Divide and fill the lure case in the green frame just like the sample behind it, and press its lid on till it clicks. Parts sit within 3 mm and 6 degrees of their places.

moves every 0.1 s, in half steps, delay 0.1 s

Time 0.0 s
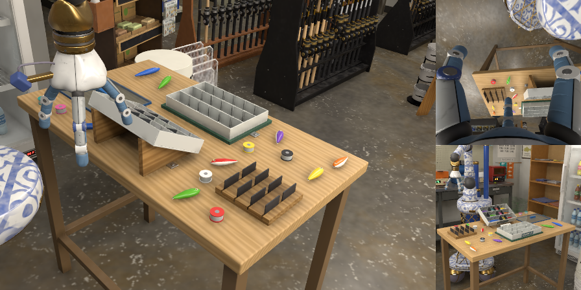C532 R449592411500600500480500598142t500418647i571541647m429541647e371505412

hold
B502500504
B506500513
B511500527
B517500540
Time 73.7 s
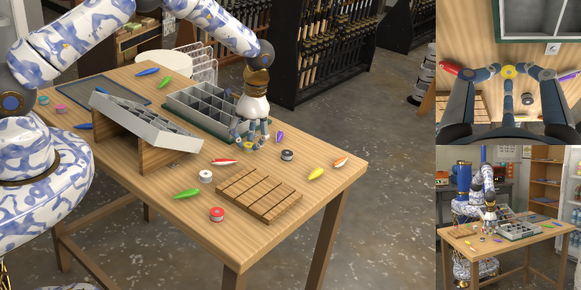C532 R531649503500600500596500528027t500479647i519511647m481510647e465545479

Rt500503500i499500499m501500499
Rt500503498i494497497m506497497
Rt500505497i491495495m509495495
hold
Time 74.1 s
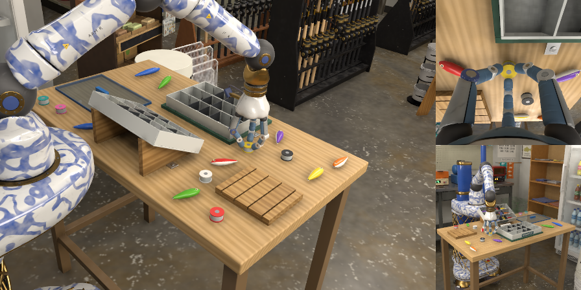C532 R531648503500600500596500528019t500483645i516509646m485508646e465545479

Rt500504498
Rt500503499i493496497m507497497
R500500500t500504499i492496497m508496497
R500488500t500505498i491495496m509495496
R500470502t500506497i490495495m510495495
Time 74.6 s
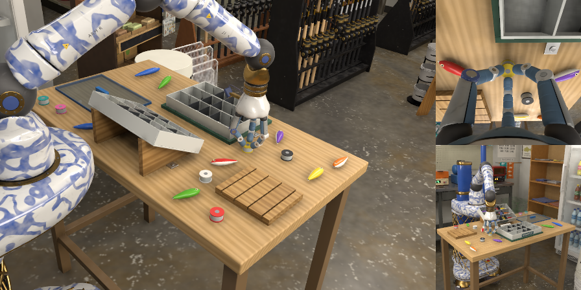C532 R531647503500600500596500528017t500483646i515508646m486508646e465545479

R496452514500496500500
R492444531500490500500
R483448562502484498500
R476462590502478498500i490494495
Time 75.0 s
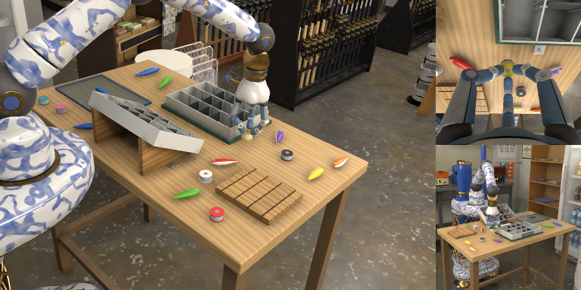C532 R529636513501600501593499536017t500483645i515508646m486508646e461541480

R471478609502474498500
R468490615502470498500
R468498617503468496500
R468498617503468496500
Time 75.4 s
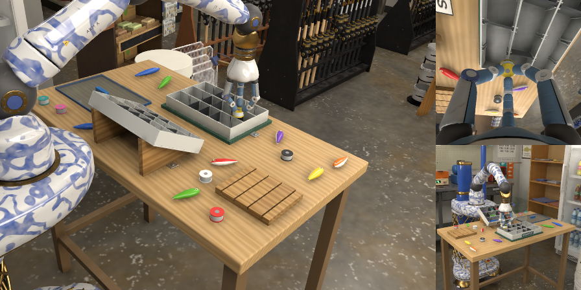C532 R523634534502600502585497553017t500483645i515508646m486508646e458546489

R468500615503472496500
R471500609503474496500
R475500595502478498500
R479500580502484498500
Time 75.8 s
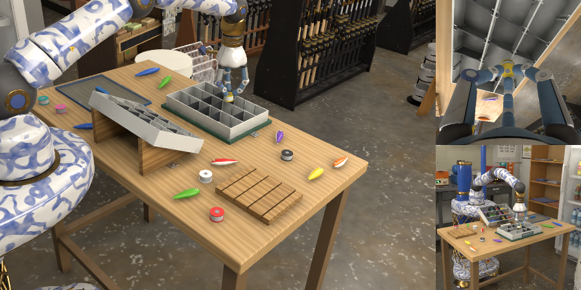C532 R517634557503600503573495569017t500483645i515508646m486508646e457558499

R486504559502490498500
R489506539
R496506518502498500500
R499502506
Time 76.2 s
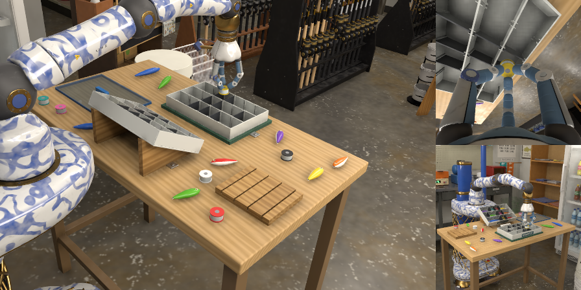C532 R514635566504600504569494572017t500483645i515508646m486508646e457568504

hold
hold
R504502501502500498500
R508506501503500496500
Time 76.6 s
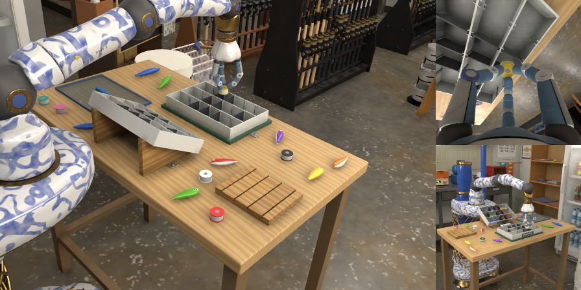C532 R515635566504600505569493572017t500483645i515508646m486508646e457568503

R506512501
R502516500
R500518500
R500518500
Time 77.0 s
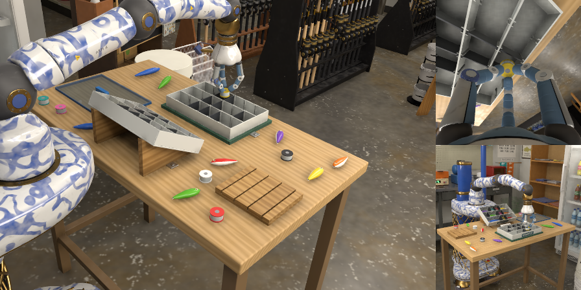C532 R516639567505600506569492572017t500483645i515508646m486508646e457569504

R500516500
R500510500
R500504500
hold
